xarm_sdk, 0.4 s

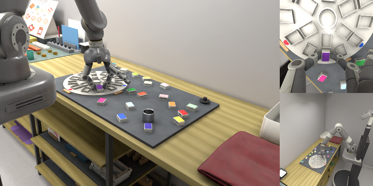R 502 122 48, 5 -3 -100, 82 -56 6, 23, tips 0 -26 176, 30 124 158, 0 20 178, -30 124 158. Base. Camera -212 -668 492, 72 56 -41, 63 -77 4
arm.set_servo_cartesian([502.0, 121.7, 48.1, 176.7, -0.1, 55.7])
arm.set_gripper_position(131)
arm.move_thumb(0.0, -26.5, 175.8)
arm.move_index(30.3, 123.5, 158.1)
arm.move_middle(0.0, 20.3, 178.0)
arm.move_ring(-30.3, 123.5, 158.1)
base.move(0.0, 0.0, 0.0)

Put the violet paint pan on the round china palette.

arm.set_servo_cartesian([501.5, 120.2, 58.2, 176.6, -0.1, 55.7])
arm.set_gripper_position(222)
arm.move_thumb(0.0, -33.5, 175.9)
arm.move_index(30.3, 123.7, 158.1)
arm.move_middle(0.0, 30.1, 177.7)
arm.move_ring(-30.3, 123.7, 158.1)
base.move(0.1, 0.0, 0.0)
